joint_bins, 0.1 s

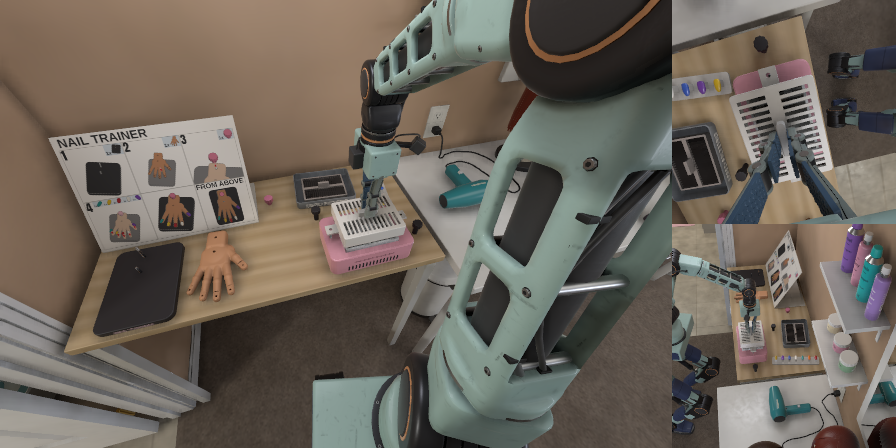R joints 15 12 22 111 -5 59 -94, 445 31 150, -1 0 -100, -98 -22 1, 12. Torso joints 224. Base. Camera -2 131 598, 66 -3 -75, -5 -100 0

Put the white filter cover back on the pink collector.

128 129 128 129 128 127 128 0 128 128 128 128
